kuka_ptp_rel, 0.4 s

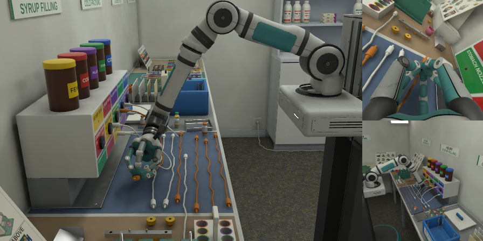R joints 1 60 93 87 67 -43, 648 219 871, 16 91 -37, 92 -28 -29, 6, tips 0 -12 143, 9 -4 142, 5 7 142, -5 11 143, -10 -5 143. Torso joints 697. Base. Camera 496 1192 1375, 2 -94 -33, -100 -2 -2

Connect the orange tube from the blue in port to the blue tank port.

PTP_REL {A1 -3.85, A2 -7.31, A3 2.35, A4 -9.57, A5 -12.96, A6 11.03}
GRIP(41.0)
SET_thumb({thumb_x 0.0, thumb_y -18.5, thumb_z 3.9})
SET_index({index_x 21.5, index_y -7.1, index_z 6.0})
SET_middle({middle_x 12.3, middle_y 17.3, middle_z 6.2})
SET_ring({ring_x -12.6, ring_y 17.6, ring_z 6.3})
SET_little({little_x -22.2, little_y -7.6, little_z 6.7})
